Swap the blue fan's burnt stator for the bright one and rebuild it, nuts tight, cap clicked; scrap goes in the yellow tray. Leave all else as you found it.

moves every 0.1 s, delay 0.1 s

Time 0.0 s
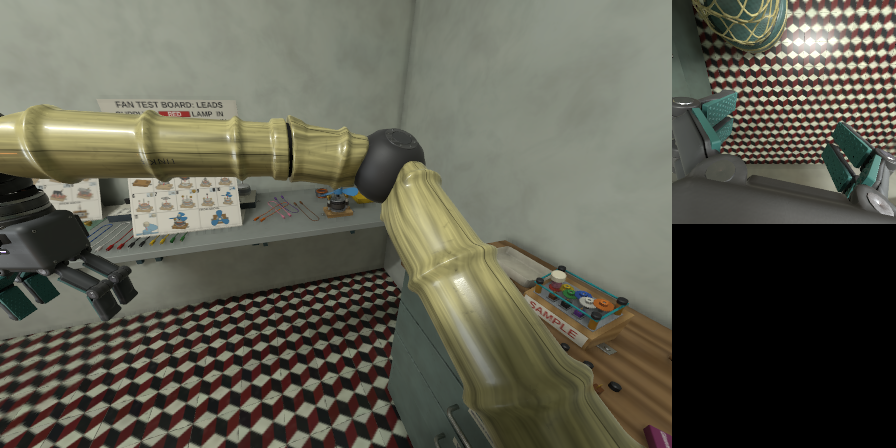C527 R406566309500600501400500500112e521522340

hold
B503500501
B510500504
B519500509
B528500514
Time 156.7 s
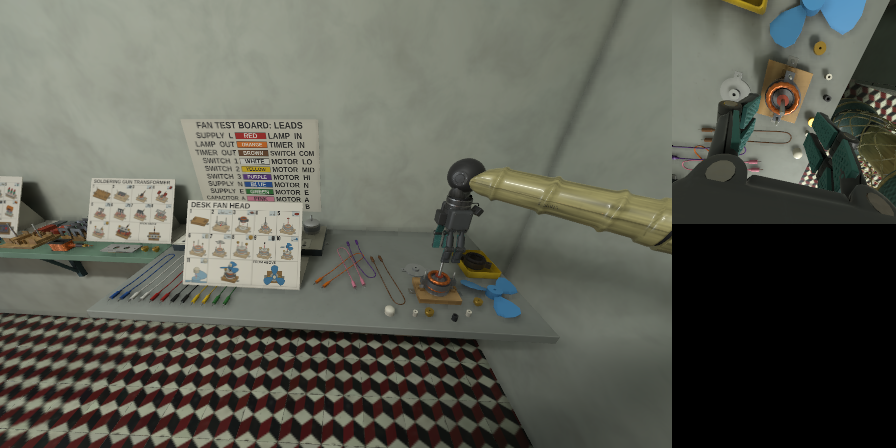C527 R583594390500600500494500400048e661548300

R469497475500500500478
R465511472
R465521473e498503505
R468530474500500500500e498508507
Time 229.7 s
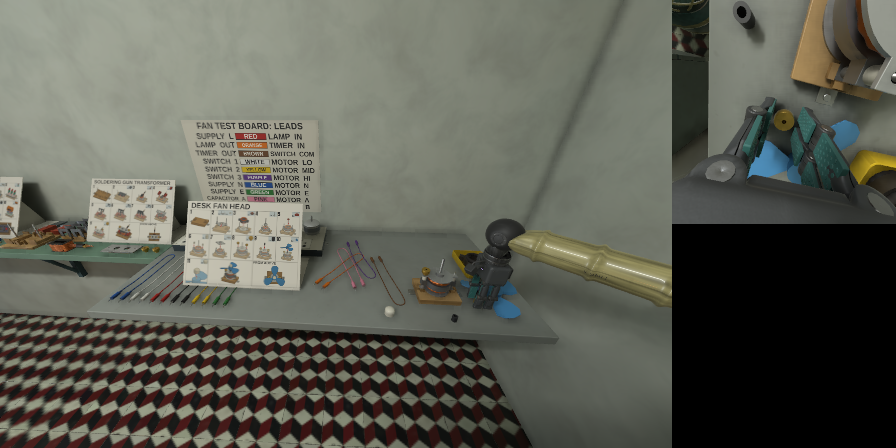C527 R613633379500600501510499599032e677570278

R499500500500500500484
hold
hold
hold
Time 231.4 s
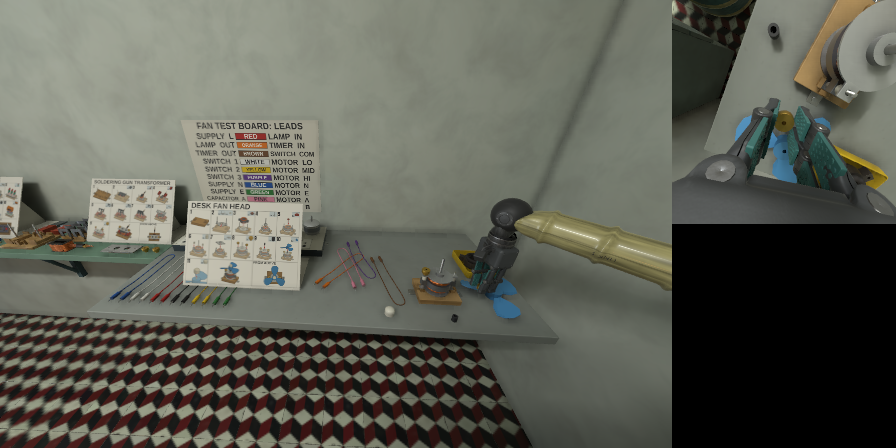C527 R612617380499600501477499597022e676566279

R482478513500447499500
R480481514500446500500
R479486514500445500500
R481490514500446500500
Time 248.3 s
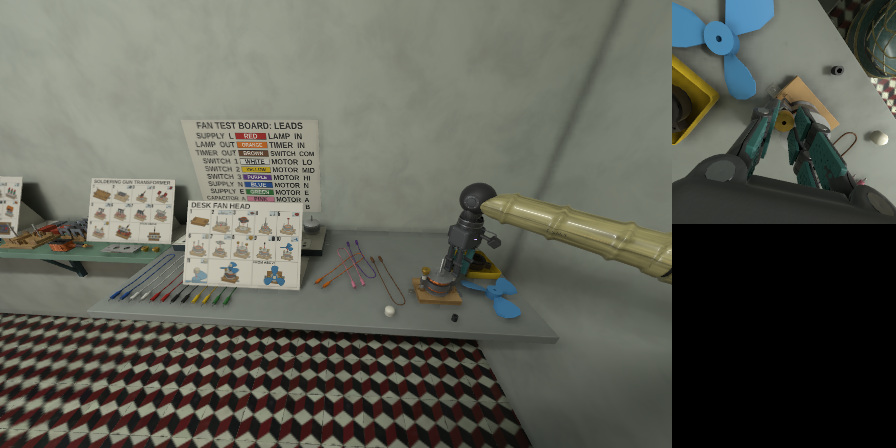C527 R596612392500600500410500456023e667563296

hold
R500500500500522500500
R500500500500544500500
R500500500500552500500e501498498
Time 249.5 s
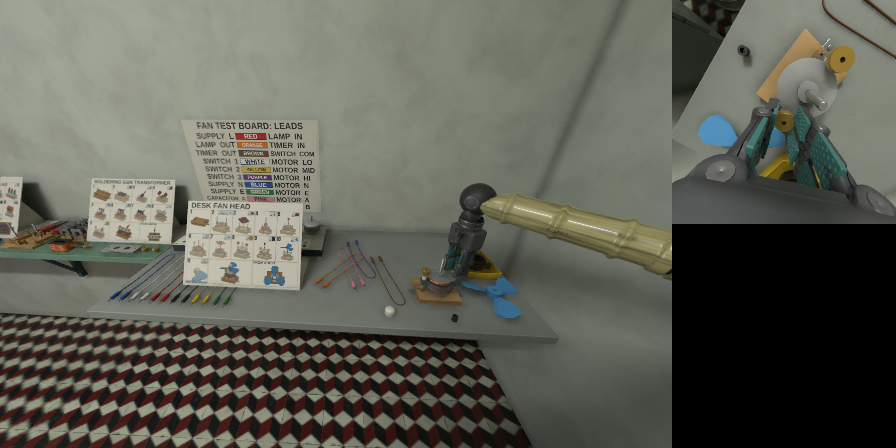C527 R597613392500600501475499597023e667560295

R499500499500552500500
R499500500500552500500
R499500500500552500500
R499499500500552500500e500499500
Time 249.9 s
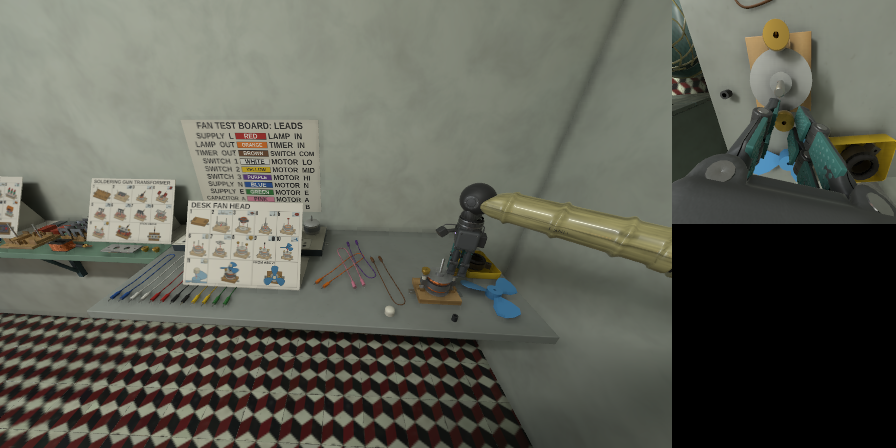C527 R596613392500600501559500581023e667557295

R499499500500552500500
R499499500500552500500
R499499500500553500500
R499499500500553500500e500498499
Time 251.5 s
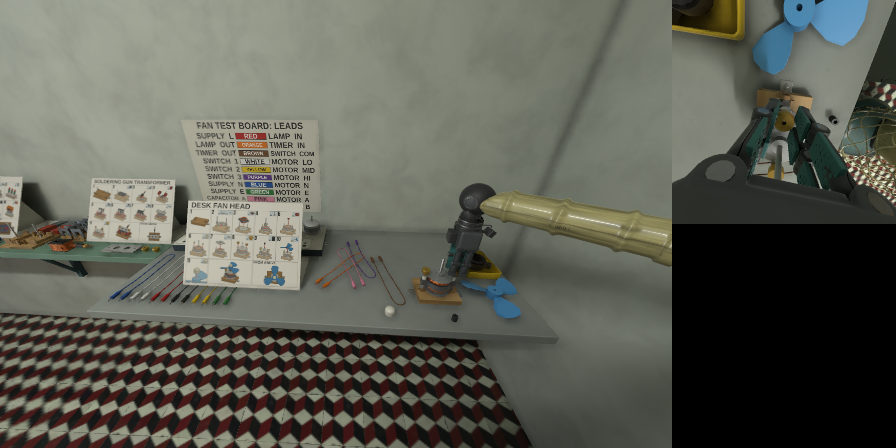C527 R596613392500600500479500402023e666552294

hold
hold
R499500500500479500510
R499500499500457500509
R499500499500449500500
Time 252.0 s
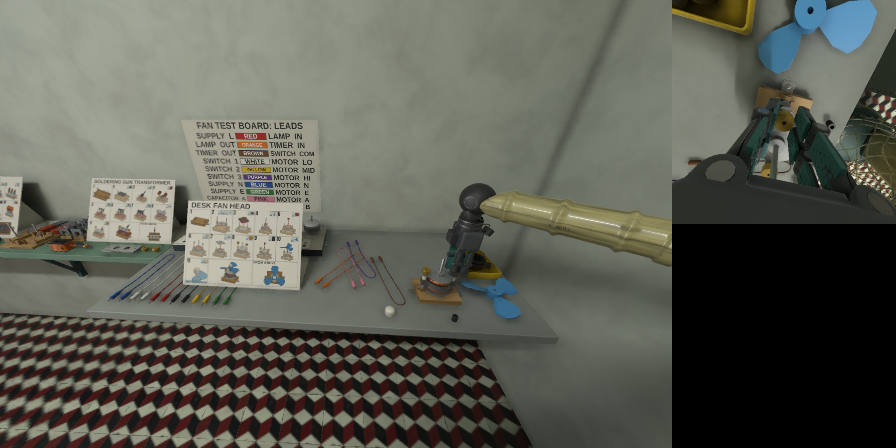C527 R596613392500600500509500400032e666552294

R500499500500448500500e502507500
R500499500500448500500
R500500500500448500500
R499499500501448500500
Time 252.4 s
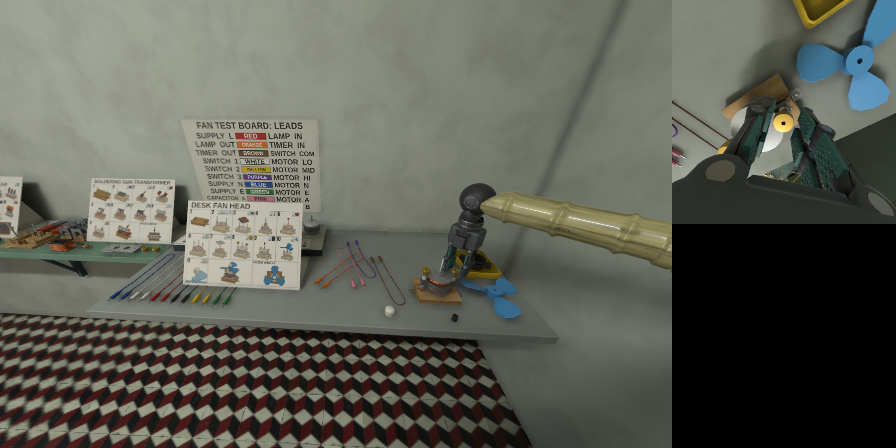C527 R596613392500600500576500435032e666554294

R499499500500449500500
R499500499500449500500e501506501
R499500500500448500500
R500500500500448500500
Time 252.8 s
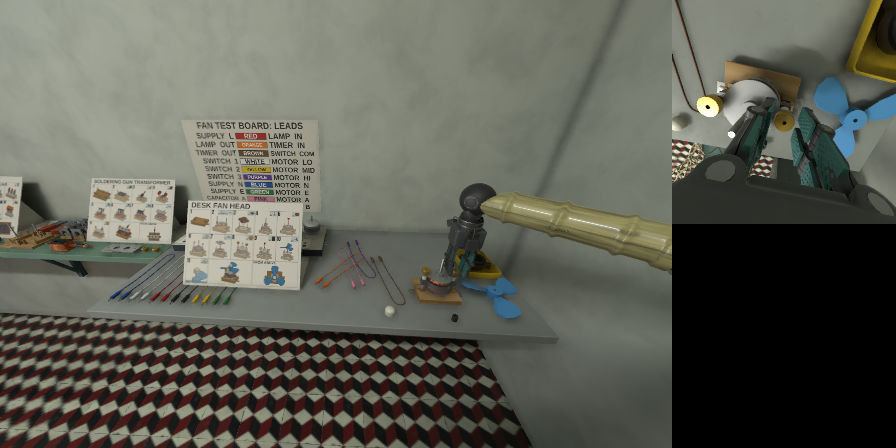C527 R596613392500600501600500506032e666556295

R499499500500448500500
R499500499500448500500e501507501
R500500499500449500500
R500500500500449500500
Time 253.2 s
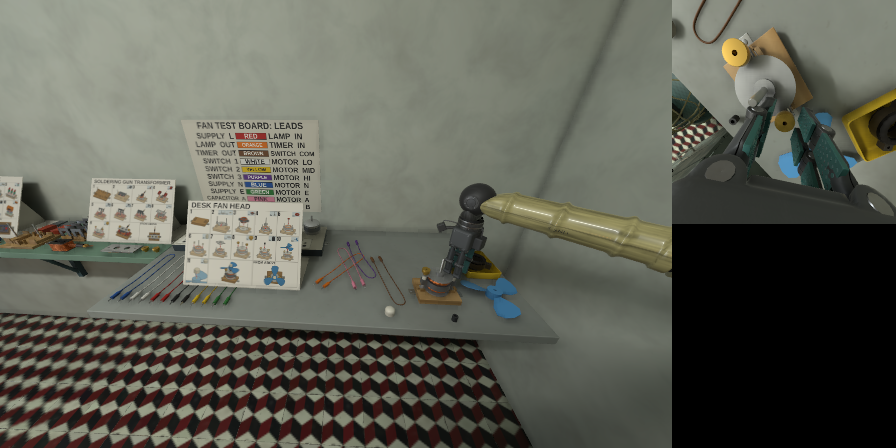C527 R596613391500600500574500568032e667558295

R500499501500448500500
R499499500500448500500
R499500500500448500500
R500500500501448500500e500506502
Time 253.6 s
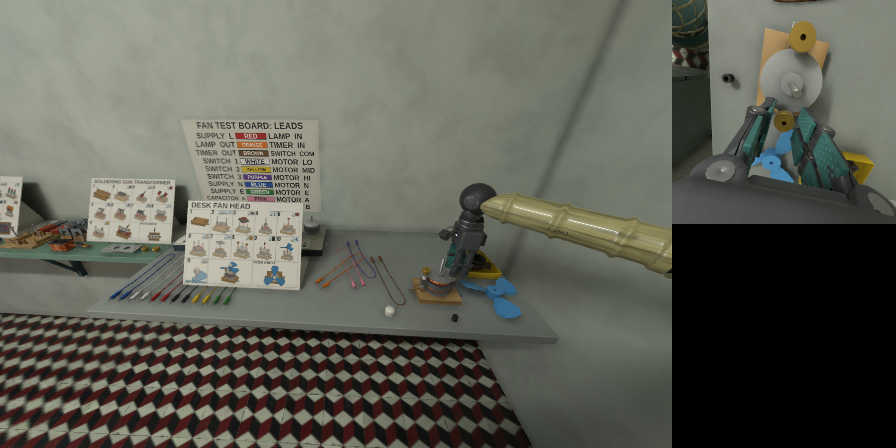C527 R596613392500600500506500600032e667559295

R500500500501449500500
R500500500500449500500
R499499500500448500500
R498499500500448499500
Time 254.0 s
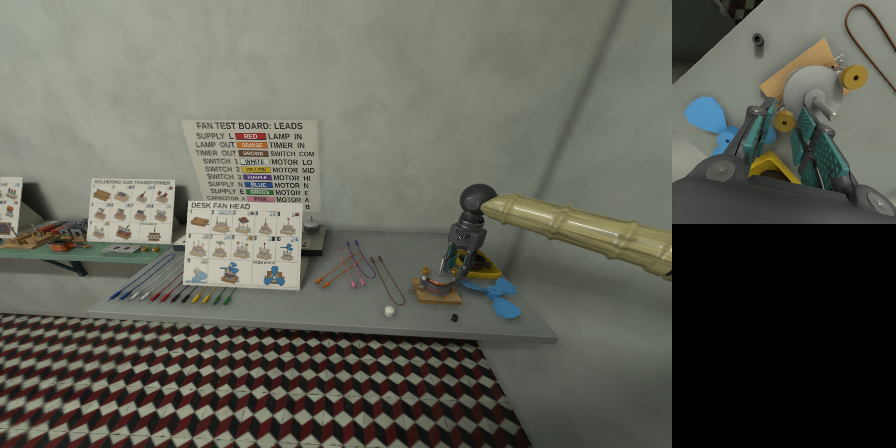C527 R597613392499600501435499576032e667560295

R499500499500448499500e500506502
R499500500500448500500
R500500500500449500500
R499499500500449500500
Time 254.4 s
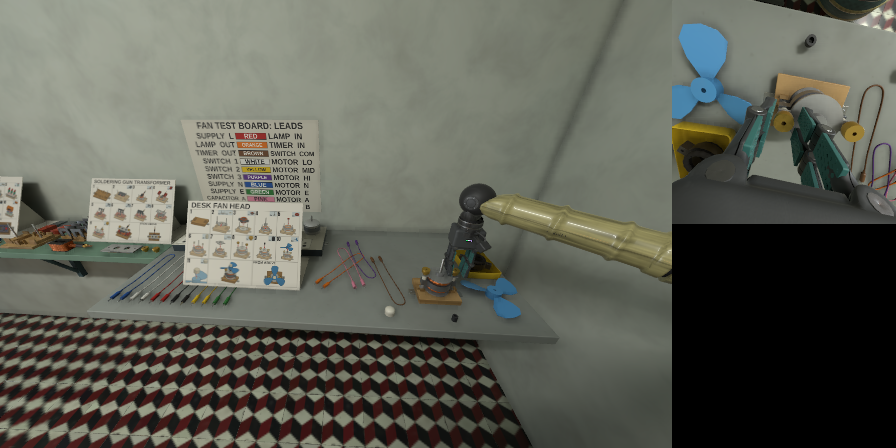C527 R596613392500600501400500499032e667562295

R499499499500457500488
R499500500500474500500
R500500500500489500500
hold
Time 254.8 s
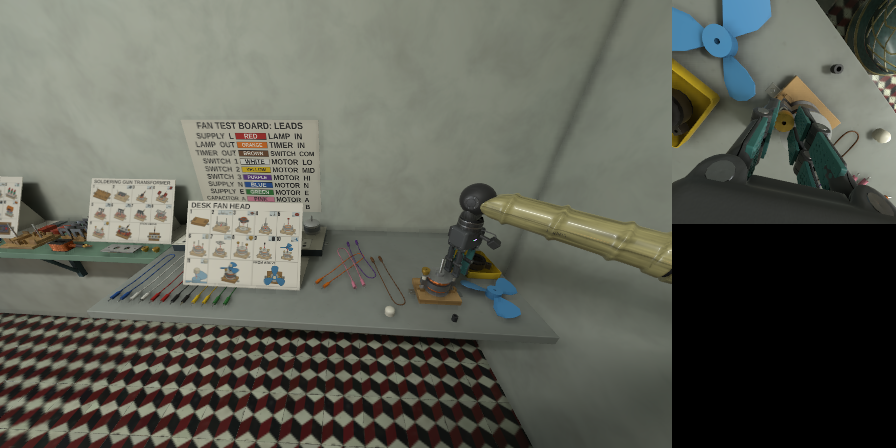C527 R596613392500600501409500458023e667562296

hold
R499500500500500500496
hold
hold
R500500500500521500500
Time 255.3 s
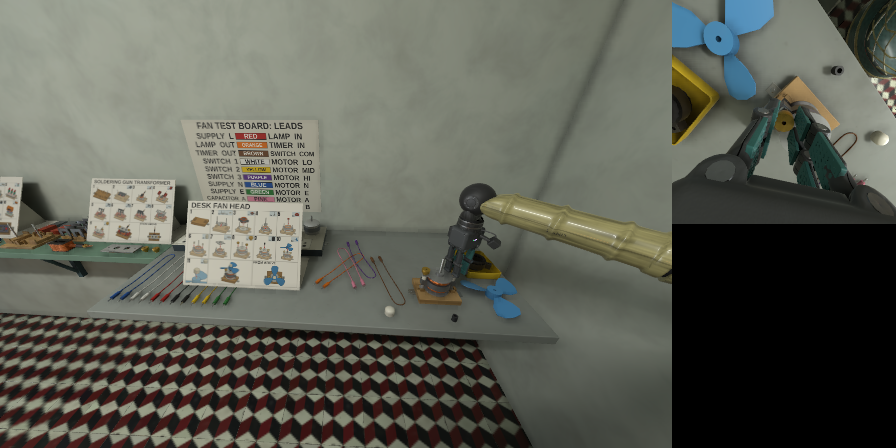C527 R596613392500600501410500457023e667562296

R500500500500543500500e500501500
R500500500500551500500
R500500500500551500500
R500500500500552500500
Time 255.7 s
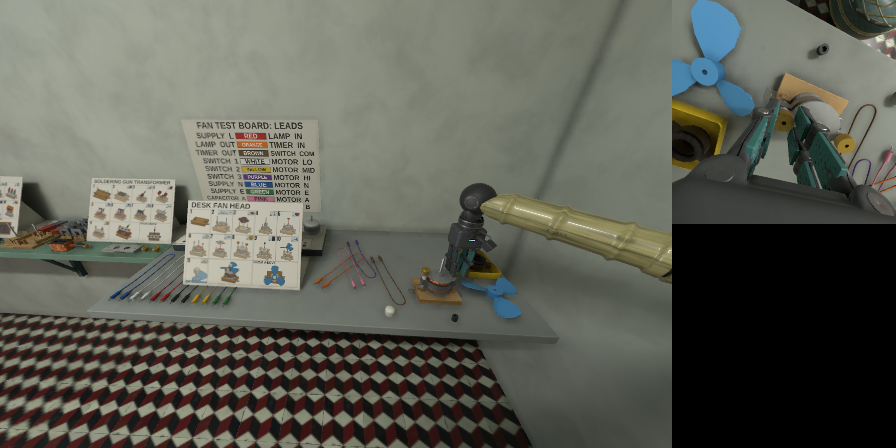C527 R596613392500600501401499514023e667561295

R500500500500552500500
R500500500500552500500e500499500
R500500500500552500500
R500500500500551500500
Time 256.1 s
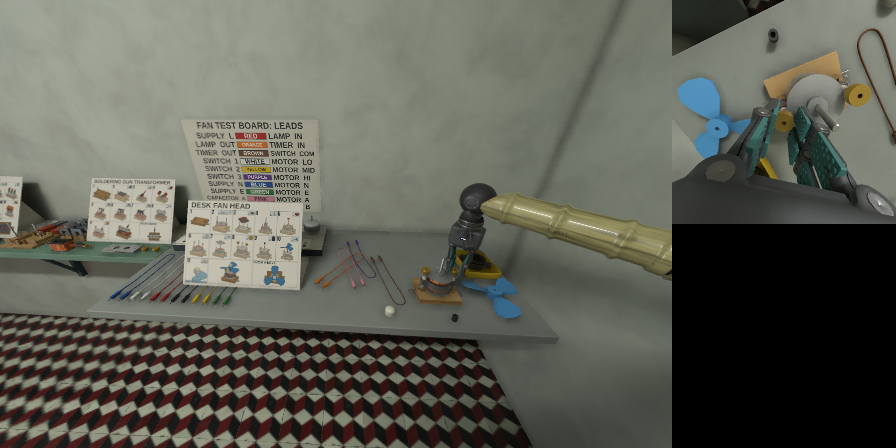C527 R597613392500600501439499579023e667560295

R500500500500551500500
R500500500500552500500e499499501
R500500500500552500500
R500500500500552500500
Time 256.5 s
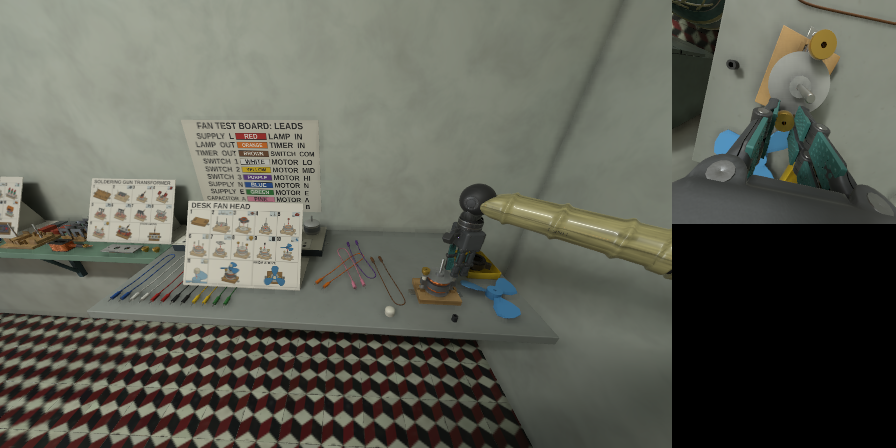C527 R597613392500600501512499599023e667559295

R499500499500552500500
R499500499500551500500
R499500500500551500500e500499500
R499500500500552500500
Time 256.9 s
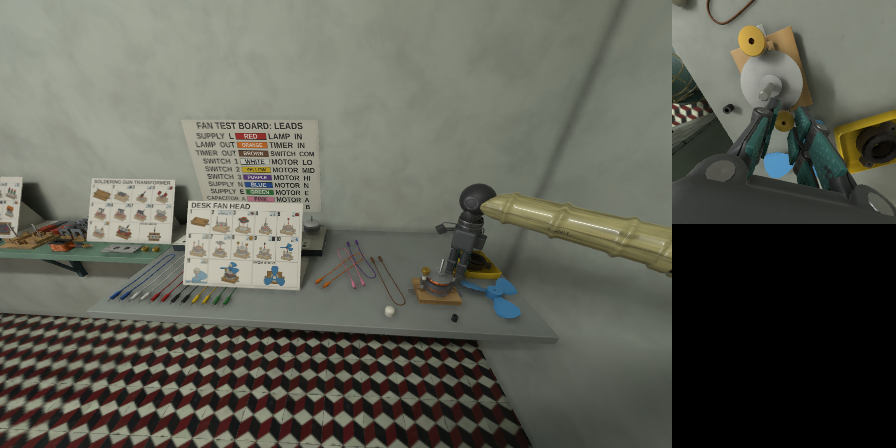C527 R596613392500600501571500570023e667557295

R499500500500552500500
R499500500500551500500
R499500500500551500500
R499500500500552500500e500499499
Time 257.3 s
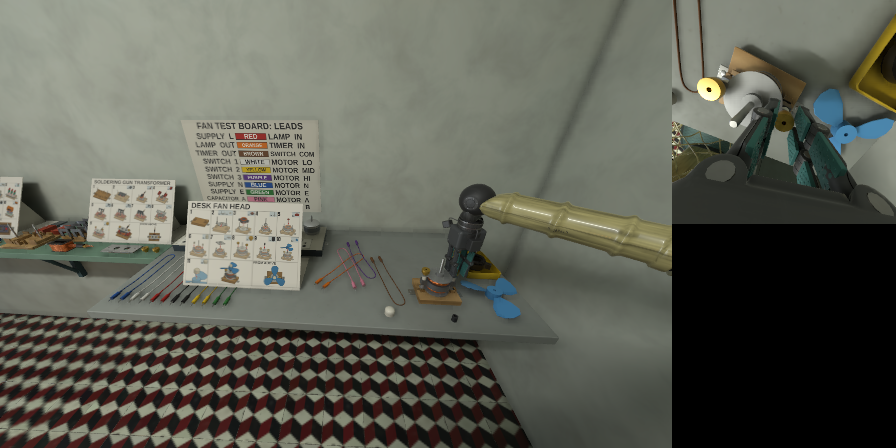C527 R596613392500600501600500492023e666555295

R499500500500552500500
R499500500500552500500
R499500500500552500500
R499500500500551500500e500497499
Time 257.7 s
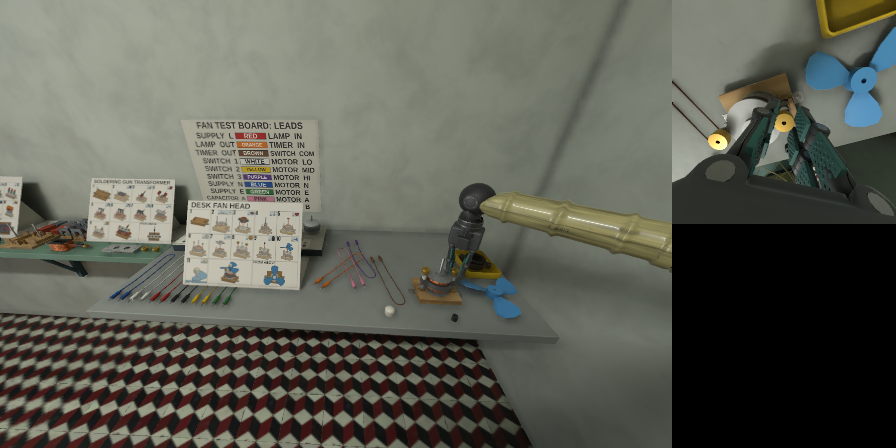C527 R596613392500600500565500424023e666553295

R499500500500551500500
R499500500500552500500
R499500500501552500500e500497499
R499500500501552500500
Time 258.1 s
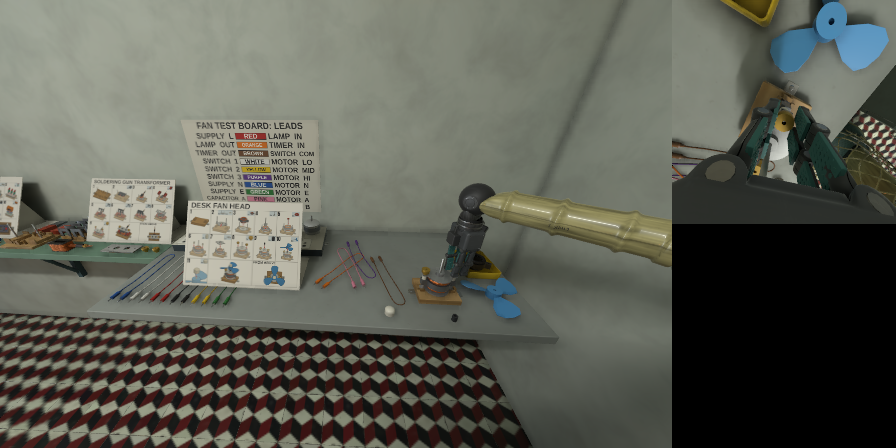C527 R596613392500600500494500400023e665552294

R500500500500547500500
R499500500500528500500
hold
R499500500500501500500
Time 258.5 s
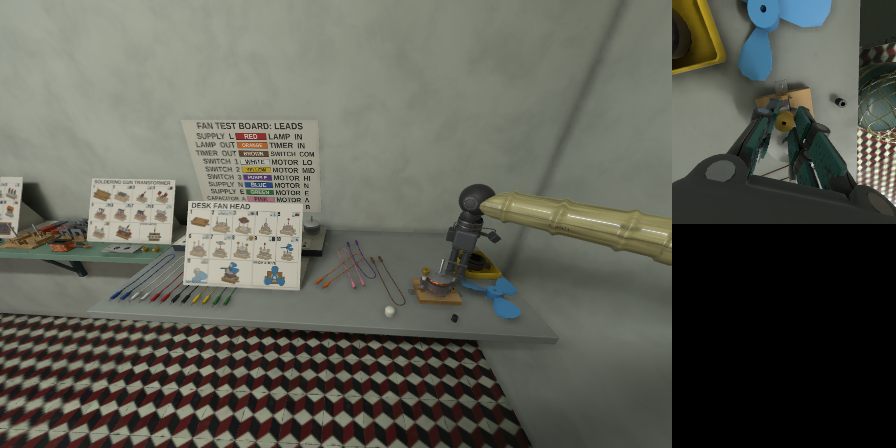C527 R596613392500600501444500417023e665551294

hold
R499500500500495500510
R499500500500477500509
R500500499500459500500e502507500
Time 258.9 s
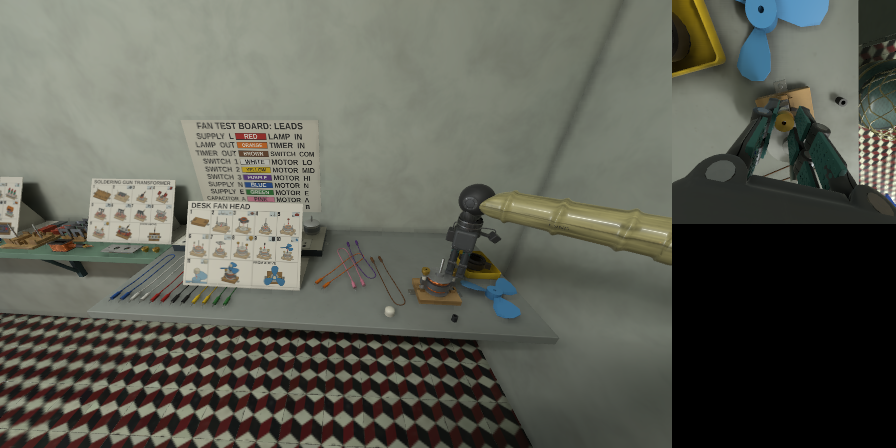C527 R596613392500600500450500413033e665551294

R500499499500450500500
R500499500500449500500
R499499500500449500500
R499500500500449500500e501506501
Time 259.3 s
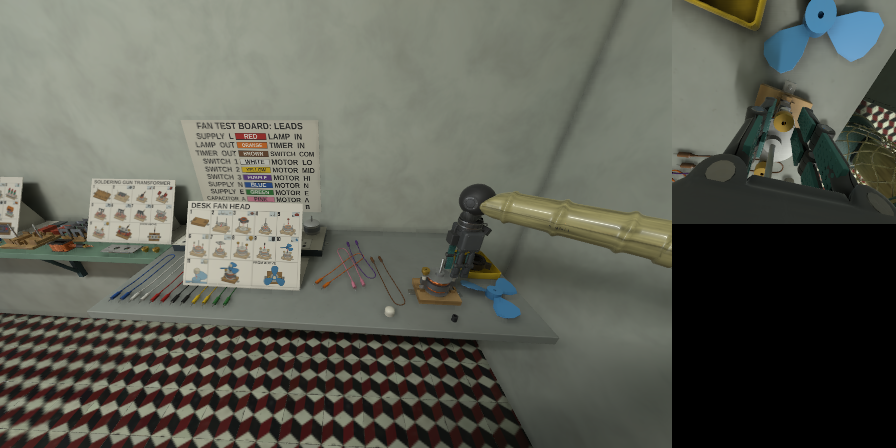C527 R596613392500600500511501401032e666553294

R500500500500449500500
R500500500500449500500
R499499499500448500500
R499499499500448500500e501507501
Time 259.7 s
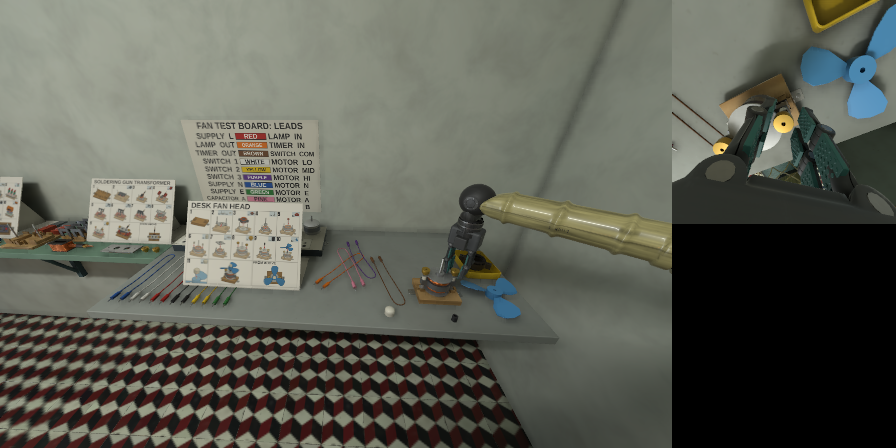C527 R596613392500600500576500435032e666555294

R499499500500449500500
R500500500500449500500
R499499500500449500500
R499500499500449500500
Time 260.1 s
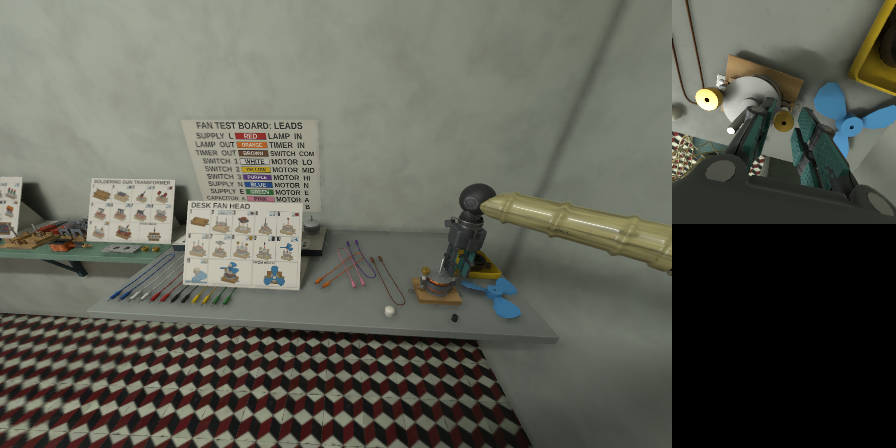C527 R596613392500600501599500516032e666557295

R500500500500449500500
R500500500500449500500e501507501
R500500500500449500500
R500500500500449500500
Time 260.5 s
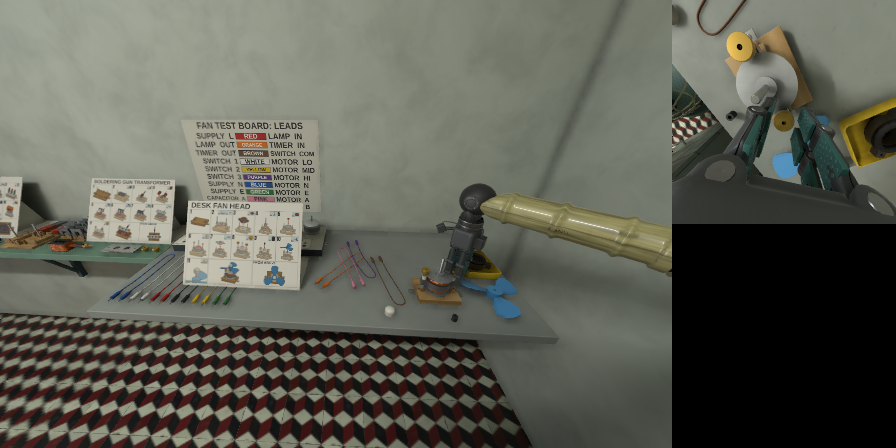C527 R596613392500600500560500580032e667559295

R499499500500449500500
R499499500500449500500
R499500500500449500500
R500500500500449500500e501506501
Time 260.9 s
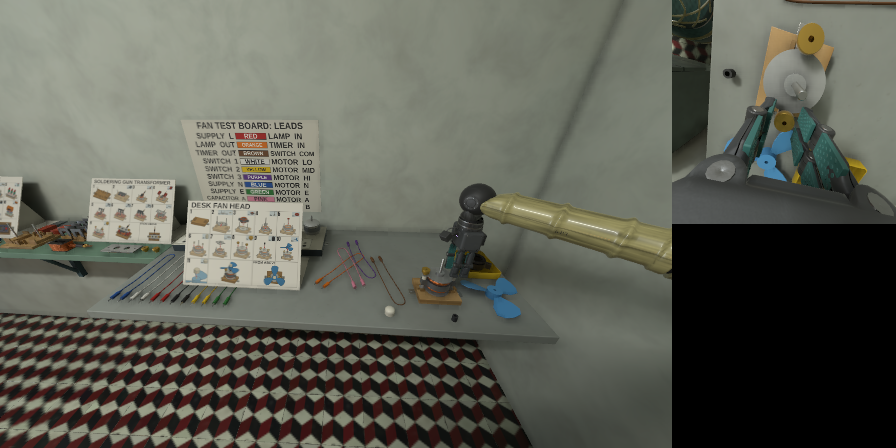C527 R596613392500600500498500600032e667559295

R500500500500449500500
R500500500500449500500
R499499500500449500500
R499499500500449500500
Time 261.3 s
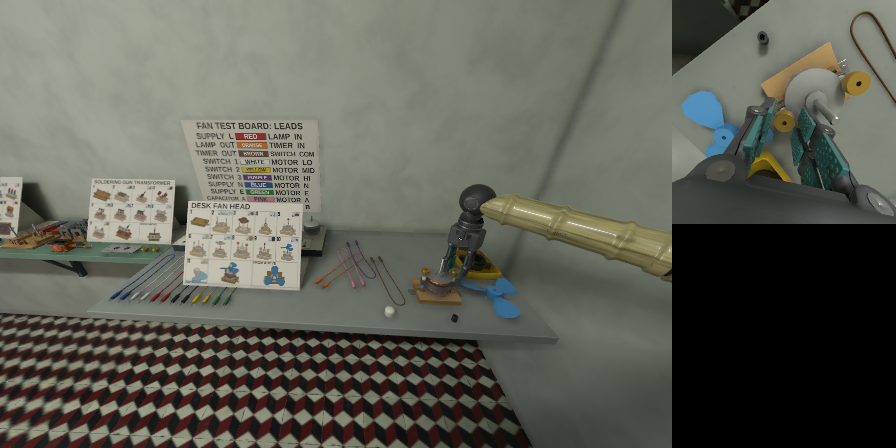C527 R597613392500600500423499564032e667561295

R499500500500449500500e501505500
R499500500500449500500
R499500500500449500500
R499499500501454500484
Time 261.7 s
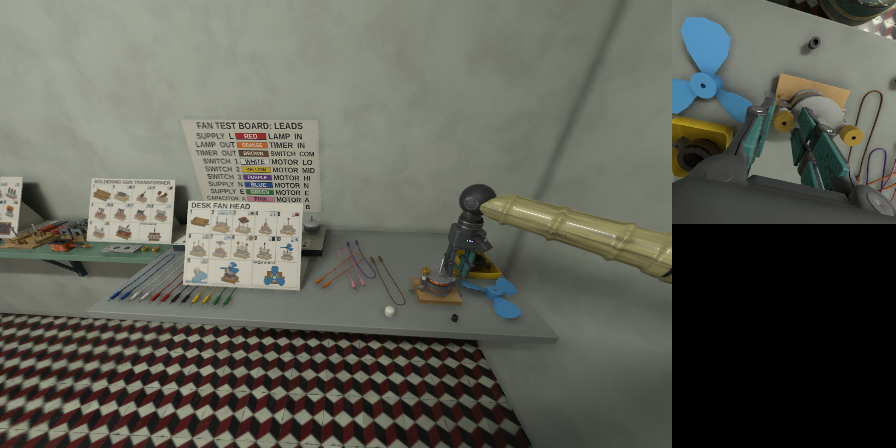C527 R596613392500600500400500493032e667562296

R499499499501471500500
R499500499500487500500
hold
R499500500500499499500
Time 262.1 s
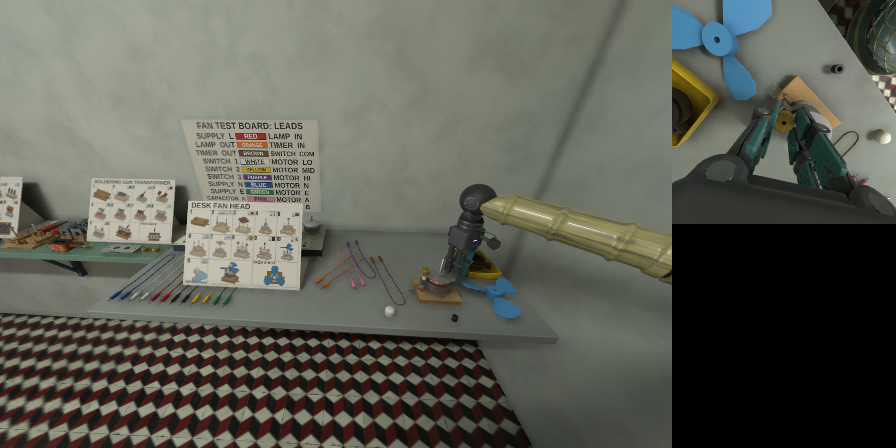C527 R596613392499600501410500457023e667562296

R499500500500500500492
R500500500500500500500
hold
hold
R500500500500521500500e501502499
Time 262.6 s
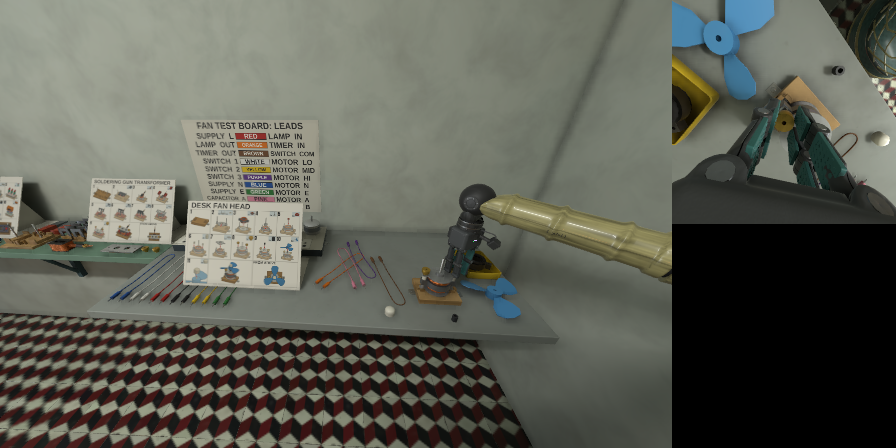C527 R596613392500600501410500456022e667562296

R500500500500543500500
R500500500500551500500
R500500500500552500500
R500500500500552500500e500500500
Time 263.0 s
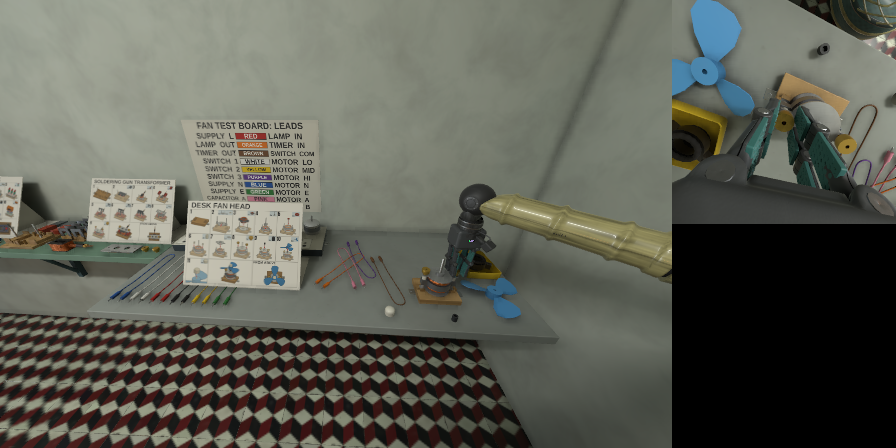C527 R596613392500600501401500514022e667561296

R500500500500552500500
R500500500500552500500
R500500500500551500500
R500500500500551500500
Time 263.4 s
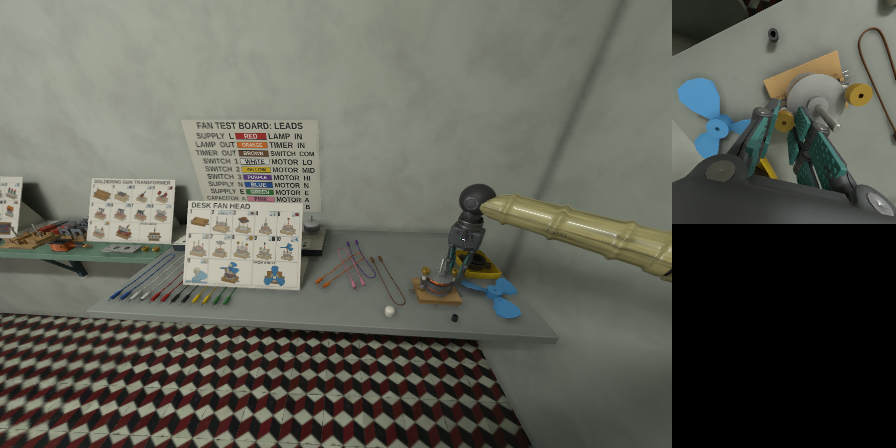C527 R597613392500600501432500573022e667561296

R499500499500552500500e500500500
R499500499500552500500
R499500500500551500500
R499500500500551500500
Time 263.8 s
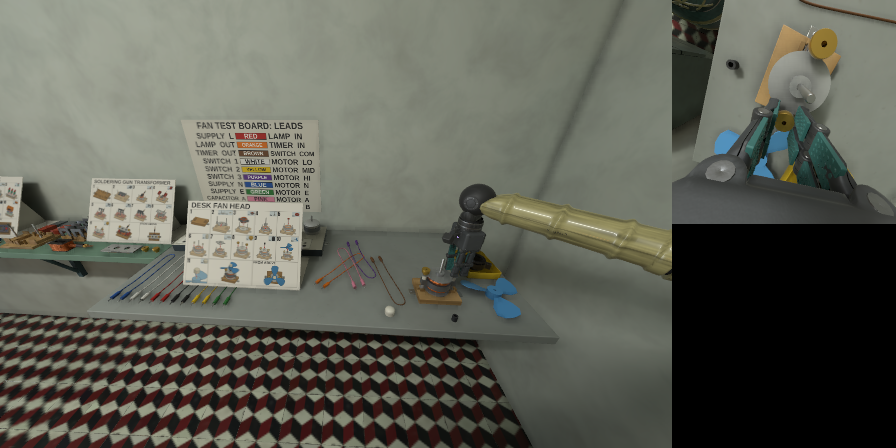C527 R596613392500600500512500599022e667559295

R499500500500552500500
R499500500500552500500e500500500
R499499500500552500500
R499499500500552500500
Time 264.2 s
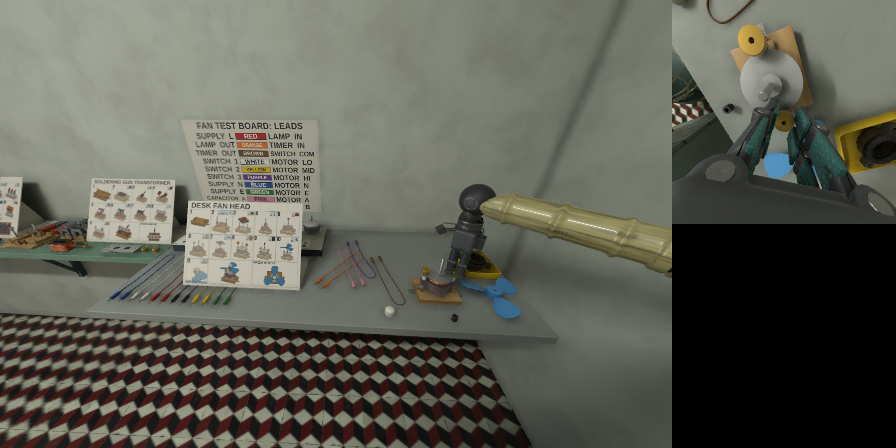C527 R596613392500600500571500570022e667558295

R499499500501551500500
R499499500501551500500
R499499500500552500500e500498499
R499499500500552500500
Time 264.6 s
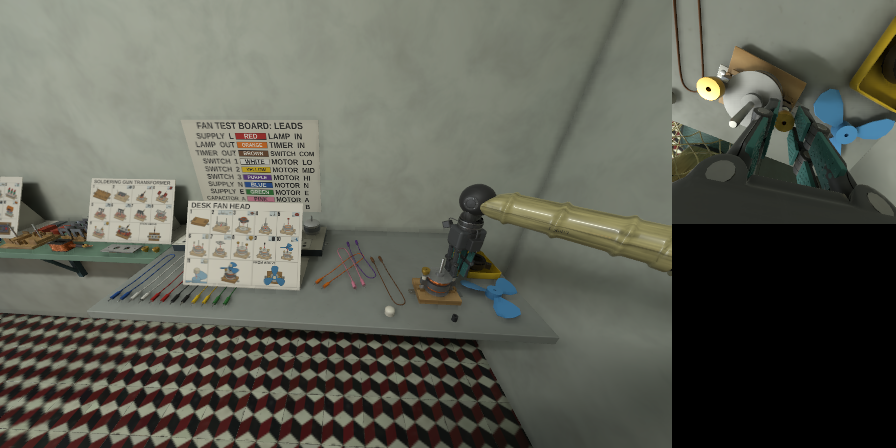C527 R596613392500600501600500492022e666556295

R499499500500552500500
R499499500500552500500
R499500500500552500500e500497499
R499500500500551500500
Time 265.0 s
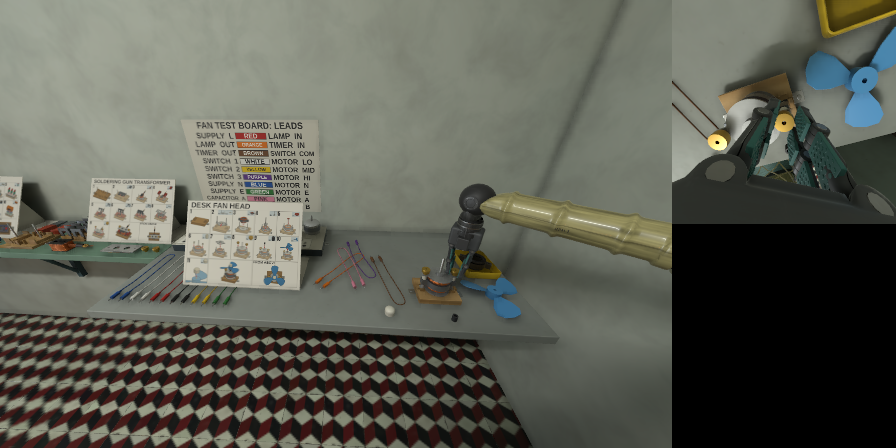C527 R596613392500600501565501424022e666554294

R500500500500551500500
R500500500500552500500
R500500500500546500500e500498499
R499500500500533500500
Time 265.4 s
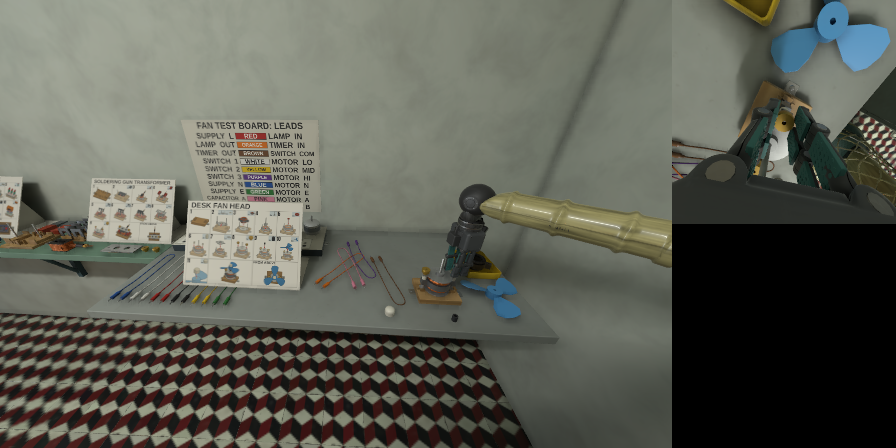C527 R596613392500600500505500400022e666552294

R500500500500494500500
hold
hold
hold
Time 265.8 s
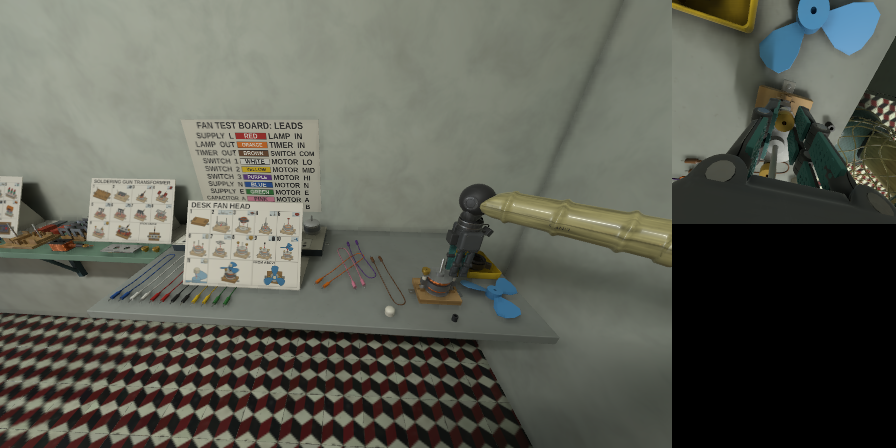C527 R596613392500600500494500400022e666552294

hold
R500500500500498500510
hold
hold
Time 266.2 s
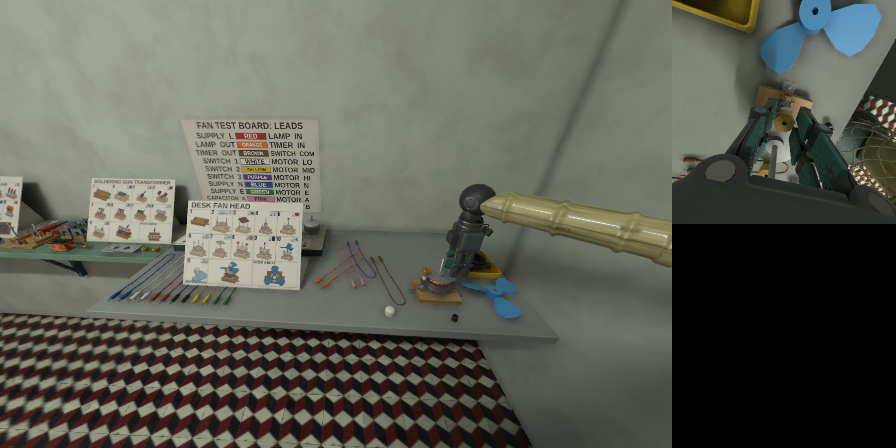C527 R596613392499600500495500400032e666552294

R499499499
R499498499
R499491500
R499482500500499499496
